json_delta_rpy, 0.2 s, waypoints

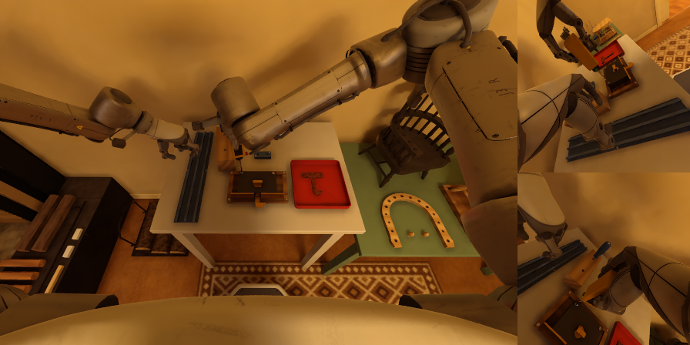R 567 80 227, -1 -5 -100, 97 24 -2, 36, tips 14 23 134, 25 75 135, 7 75 135, -11 75 131. L 556 254 154, 0 -1 -100, -18 98 -1, 27, tips 15 -20 122, 16 -81 124, 7 -47 80, -11 -44 71. Base. Head 0 55. Camera 126 2 681, 57 0 -82, 0 -100 0

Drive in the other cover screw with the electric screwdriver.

{"right": {"position": {"x": 1.0, "y": -0.9, "z": -5.4}, "rotation": {"roll": -0.1, "pitch": 0.3, "yaw": 0.0}, "grip": 0.20, "thumb": {"thumb_x": 7.0, "thumb_y": 40.1, "thumb_z": -14.9}, "index": {"index_x": -2.4, "index_y": -22.6, "index_z": -7.8}, "middle": {"middle_x": -1.2, "middle_y": -12.1, "middle_z": -3.8}, "ring": {"ring_x": 0.0, "ring_y": -6.0, "ring_z": -0.7}}, "left": {"position": {"x": 1.2, "y": 0.1, "z": -0.6}, "rotation": {"roll": 0.0, "pitch": 0.1, "yaw": 0.0}, "grip": 0.27, "thumb": {"thumb_x": 0.3, "thumb_y": -0.4, "thumb_z": 0.0}, "index": {"index_x": 0.2, "index_y": -0.3, "index_z": 0.0}, "middle": {"middle_x": 0.0, "middle_y": 0.0, "middle_z": 0.1}, "ring": {"ring_x": -0.5, "ring_y": 0.2, "ring_z": -0.5}}, "base": {"forward": 0.0, "left": -0.1, "turn_left": 0.0}}
